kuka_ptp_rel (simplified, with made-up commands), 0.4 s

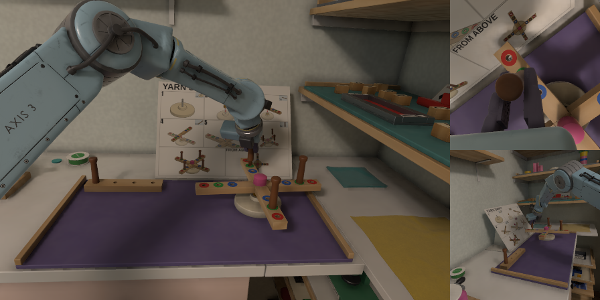R joints 23 53 -32 69 43 41 122, 657 -449 126, 50 -28 -82, -44 -90 4, 15. Torso joints 521. Camera -78 -294 418, 92 -9 -38, -8 -100 5

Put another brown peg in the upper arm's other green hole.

PTP_REL {A1 0.25, A2 0.58, A3 0.72, A4 0.50, A5 1.06, A6 -1.30, A7 -0.60}
GRIP(6.0)
